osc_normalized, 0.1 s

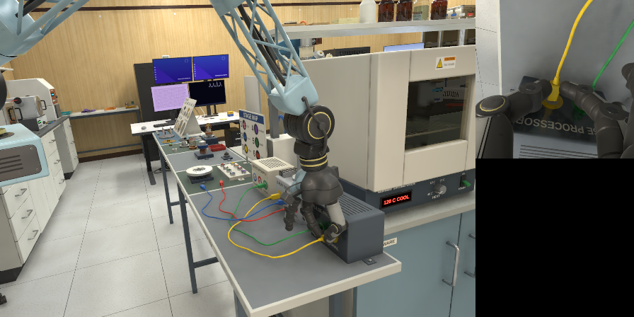R 666 -402 914, 14 -2 -99, 15 99 0, 8, tips 0 -16 174, 30 95 176, 0 15 177, -30 95 176. Camera 100 -828 1308, 59 76 -27, 78 -62 -8

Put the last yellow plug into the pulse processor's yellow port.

[0.014, -0.005, -0.001, 0.000, 0.000, 0.000, 1.00, 0.000, 0.002, -0.008, 0.000, 0.000, 0.000, 0.000, 0.000, 0.000, 0.000, 0.000, 0.000]
